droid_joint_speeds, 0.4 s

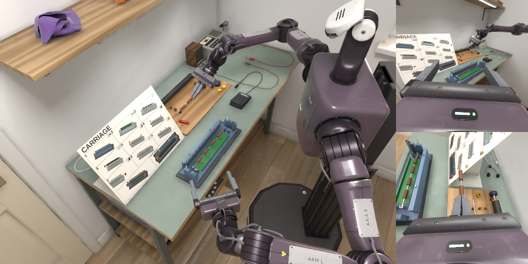R joints 60 76 -65 103 -41 14 -133, 574 -253 157, 51 60 -62, 86 -43 28, 2. L joints -27 64 36 111 -51 51 -130, 442 275 269, 36 -93 -10, -93 -36 1, 110. Torso joints 686. Base. Camera 384 748 1032, 12 -66 -75, -99 -12 -5

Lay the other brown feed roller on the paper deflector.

[-0.13, -0.13, 0.00, 0.48, 0.03, -0.40, 0.49, 1.00, 0.00, 0.00, 0.00, 0.00, 0.00, 0.00, 0.00, 0.00, 0.000, 0.000, 0.000, 0.000]
